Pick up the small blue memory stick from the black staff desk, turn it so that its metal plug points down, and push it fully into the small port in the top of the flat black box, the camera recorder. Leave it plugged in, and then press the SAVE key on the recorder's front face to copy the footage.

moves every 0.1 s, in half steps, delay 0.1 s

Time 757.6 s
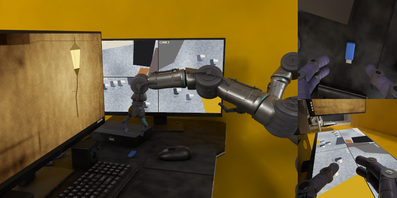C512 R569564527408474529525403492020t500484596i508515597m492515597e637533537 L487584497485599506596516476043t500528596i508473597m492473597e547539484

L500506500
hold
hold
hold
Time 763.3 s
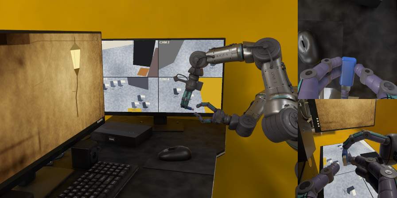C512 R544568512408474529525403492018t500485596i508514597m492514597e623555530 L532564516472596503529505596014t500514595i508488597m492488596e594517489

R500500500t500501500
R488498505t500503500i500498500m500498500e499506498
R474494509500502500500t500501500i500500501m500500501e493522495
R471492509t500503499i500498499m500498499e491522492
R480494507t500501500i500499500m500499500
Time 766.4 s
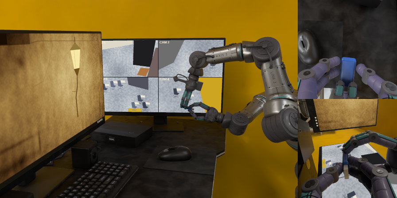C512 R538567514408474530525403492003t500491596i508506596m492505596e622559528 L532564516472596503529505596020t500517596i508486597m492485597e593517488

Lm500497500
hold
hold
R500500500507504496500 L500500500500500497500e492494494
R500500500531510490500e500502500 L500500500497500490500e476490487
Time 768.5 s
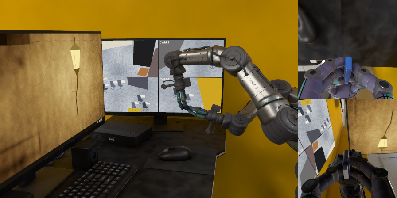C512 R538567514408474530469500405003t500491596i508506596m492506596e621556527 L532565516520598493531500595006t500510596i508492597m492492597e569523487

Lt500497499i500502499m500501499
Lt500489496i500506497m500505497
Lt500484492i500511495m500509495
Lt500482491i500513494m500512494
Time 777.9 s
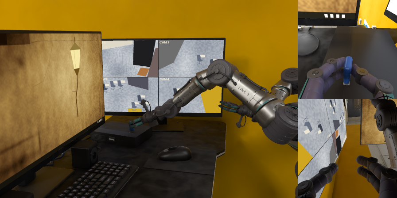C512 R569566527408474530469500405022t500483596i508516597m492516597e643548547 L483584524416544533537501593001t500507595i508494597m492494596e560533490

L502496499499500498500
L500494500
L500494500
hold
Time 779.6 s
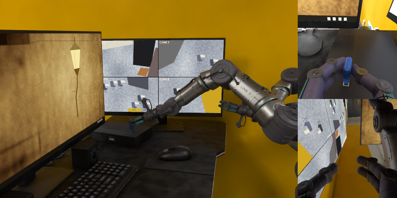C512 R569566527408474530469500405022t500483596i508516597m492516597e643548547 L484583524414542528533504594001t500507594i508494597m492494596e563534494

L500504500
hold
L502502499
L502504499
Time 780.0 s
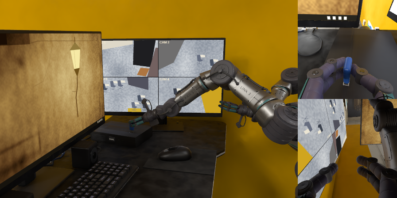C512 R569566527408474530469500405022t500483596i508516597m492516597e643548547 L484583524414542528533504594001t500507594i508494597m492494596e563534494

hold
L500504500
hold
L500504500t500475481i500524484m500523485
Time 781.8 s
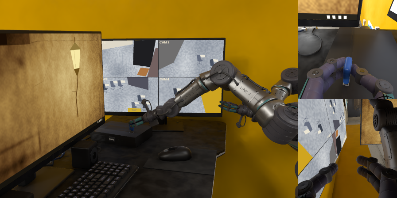C512 R569566527408474530469500405022t500483596i508516597m492516597e643548547 L484584524414542528533504594001t500507594i508494597m492494596e563535494

L501504502
L500506500
L501506502
hold
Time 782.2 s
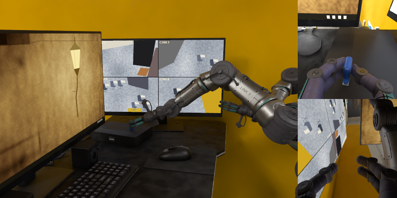C512 R569566527408474530469500405022t500483596i508516597m492516597e643548547 L484584524414542528533504594001t500507594i508494597m492494596e563535494

L502502499
L504502499
L503502500
L502500499
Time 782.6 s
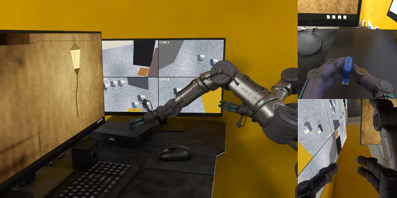C512 R569566527408474530469500405022t500483596i508516597m492516597e643548547 L484584524414542528533504594001t500507594i508494597m492494596e563535494

L500500497m500524484
L500500497
L500498497
L499498496
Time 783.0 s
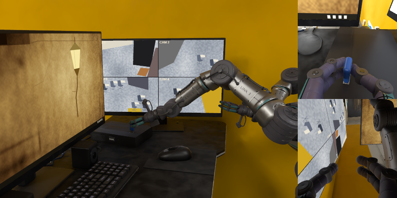C512 R569566527408474530469500405022t500483596i508516597m492516597e643548547 L484584524414542528533504594001t500507594i508494597m492494596e563534494

L499502498
L500504500
L500506500
hold
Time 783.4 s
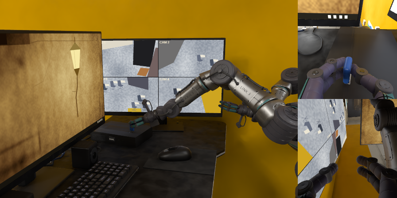C512 R569566527408474530469500405022t500483596i508516597m492516597e643548547 L484584523414542528533504594001t500507594i508494597m492494596e563534493

L500506500
hold
L497502500
L500502500
L500504500
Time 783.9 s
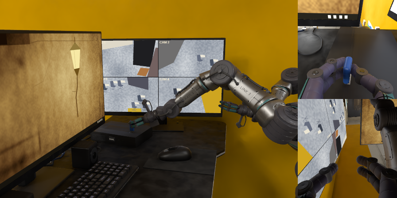C512 R569566527408474530469500405022t500483596i508516597m492516597e643548547 L484584523414542528533504594001t500507594i508494597m492494596e563534493

L500506500
hold
L500508500
hold
L497504500
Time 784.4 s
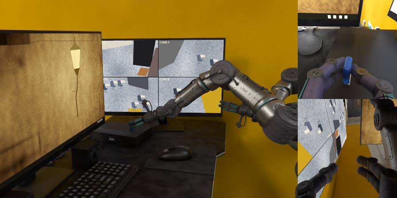C512 R569566527408474530469500405022t500483596i508516597m492516597e643548547 L484584523414542528533504594001t500507594i508494597m492494596e563534494

hold
hold
L500506500
hold
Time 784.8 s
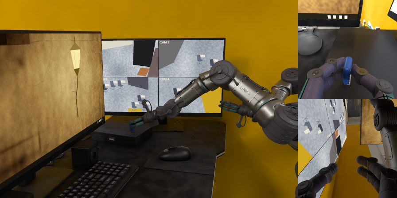C512 R569566527408474530469500405022t500483596i508516597m492516597e643548547 L484584523414542528533504594001t500507594i508494597m492494596e563534493

L497508500
L496506501
L497504503
L500504500
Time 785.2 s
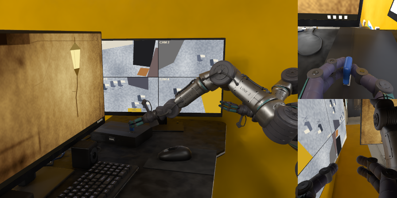C512 R569566527408474530469500405022t500483596i508516597m492516597e643548547 L483584524414542528533504594001t500507594i508494597m492494596e563535494

hold
L500506500
hold
hold
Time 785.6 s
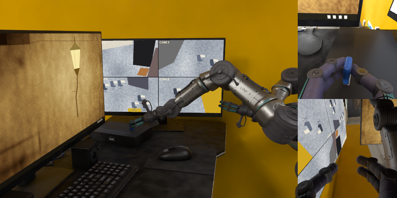C512 R569566527408474530469500405022t500483596i508516597m492516597e643548547 L484584524414542528533504594001t500507594i508494597m492494596e563535494

L497504503
L497504505
L498504504
L500500503t500475482m500524483
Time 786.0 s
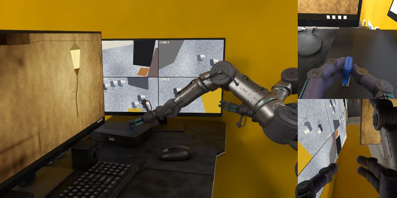C512 R569566527408474530469500405022t500483596i508516597m492516597e643548547 L483584524414542528533504594001t500507594i508494597m492494596e563535494

L503500503
hold
L501498502
L503498500
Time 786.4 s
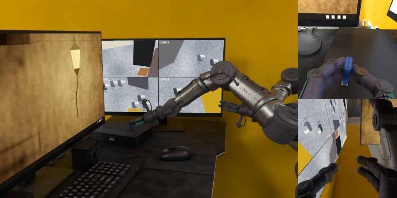C512 R569566527408474530469500405022t500483596i508516597m492516597e643548547 L484584524414542528533504594002t500507595i508494597m492493596e563535494

L504502502
hold
L501504502
L500506500
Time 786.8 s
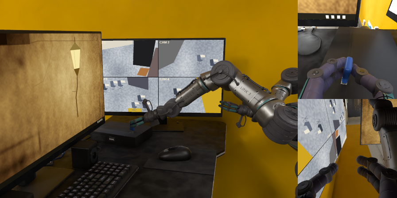C512 R569566527408474530469500405022t500483596i508516597m492516597e643548547 L484584525414542528533504594002t500507595i508495597m492493596e564535494

hold
L500504497
L503502497
hold
L502500499
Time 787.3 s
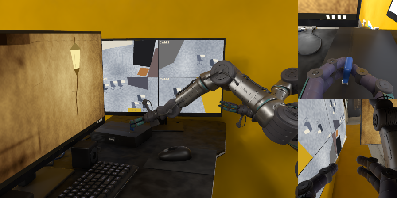C512 R569566527408474530469500405022t500483596i508516597m492516597e643548547 L484584524414542528533504594002t500507595i508495597m492493596e563534494

L502498496
L500500497
L499502498
L500504500
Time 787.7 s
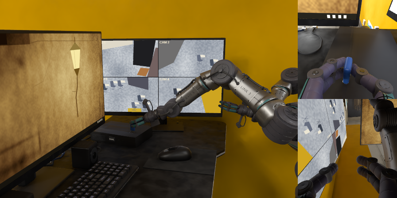C512 R569566527408474530469500405022t500483596i508516597m492516597e643548547 L485584524414542528533504594002t500507595i508494597m492494596e563534494

L502506499
L500506500
hold
L499504498
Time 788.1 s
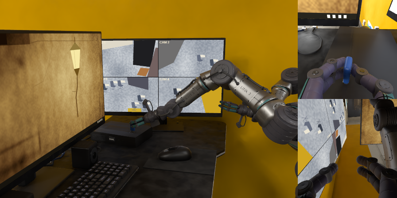C512 R569566527408474530469500405022t500483596i508516597m492516597e643548547 L484584524414542528533504594001t500507595i508494597m492494596e563534494

L499502496
L500504497
hold
L500506500
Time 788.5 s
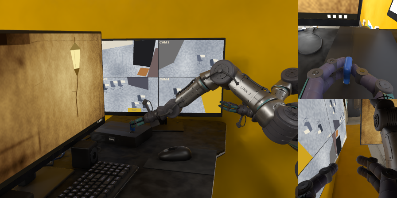C512 R569566527408474530469500405022t500483596i508516597m492516597e643548547 L484584523414542528533504594001t500507595i508494597m492494596e563534493

hold
L499508498
L499506496
L499504498
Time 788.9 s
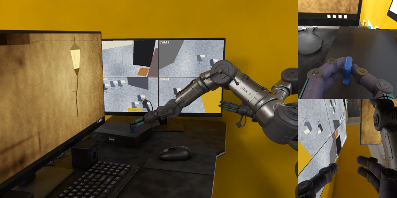C512 R569566527408474530469500405022t500483596i508516597m492516597e643548547 L484584524414542528533504594001t500507595i508494597m492494596e563534493

hold
hold
L499506498
hold
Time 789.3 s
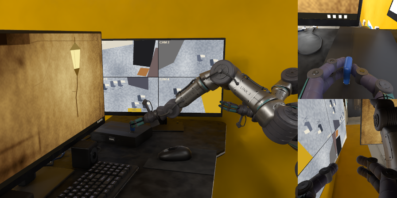C512 R569566527408474530469500405022t500483596i508516597m492516597e643548547 L484584524414542528533504594001t500507595i508494597m492494596e563534493

hold
L497504497
L493504495
L495502497
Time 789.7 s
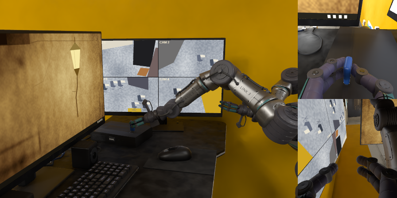C512 R569566527408474530469500405022t500483596i508516597m492516597e643548547 L484584523414542528533504594001t500507595i508494597m492494596e563534493

Li500525482m500523485
L497500500
hold
L498498501
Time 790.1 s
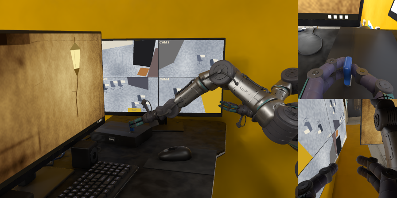C512 R569566527408474530469500405022t500483596i508516597m492516597e643548547 L483584523414542528533504594001t500507595i508494597m492494596e562534493

L500500503
L498502501
L499504498
L500506500
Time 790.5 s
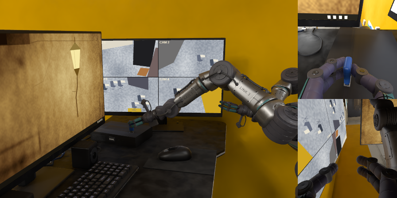C512 R569566527408474530469500405022t500483596i508516597m492516597e643548547 L483584524414542528533504594001t500507595i508494597m492494596e562535493

hold
hold
L502502499
L498500501
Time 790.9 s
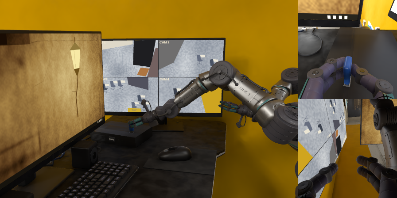C512 R569566527408474530469500405022t500483596i508516597m492516597e643548547 L483584524414542528533504594001t500507595i508494597m492494596e562535493

L497502503
L498504501
L500504500
L500506500
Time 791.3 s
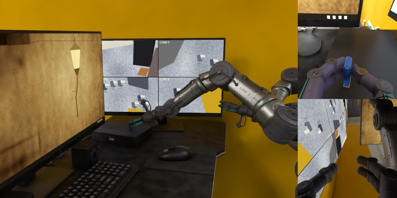C512 R569566527408474530469500405022t500483596i508516597m492516597e643548547 L483584524414542528533504594001t500507595i508494597m492494596e562535494

hold
L503504500
L501502502
hold
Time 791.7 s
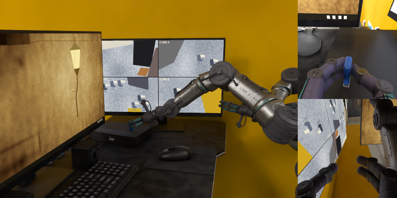C512 R569566527408474530469500405022t500483596i508516597m492516597e643548547 L483584524414542528533504594001t500507595i508494597m492494596e562535494

L500506500
L500506500
hold
L500506500
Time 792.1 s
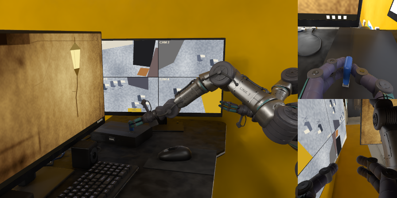C512 R569566527408474530469500405022t500483596i508516597m492516597e643548547 L483584524414542528533504594001t500507595i508494597m492494596e562535494

L504504502
L503504500
hold
hold
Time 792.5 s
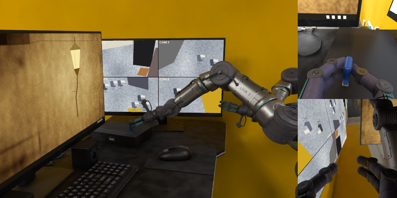C512 R569566527408474530469500405022t500483596i508516597m492516597e643548547 L483584524414542528533504594001t500507595i508495597m492494596e563535494

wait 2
L501504502
L504502502
L506502500
L506500500
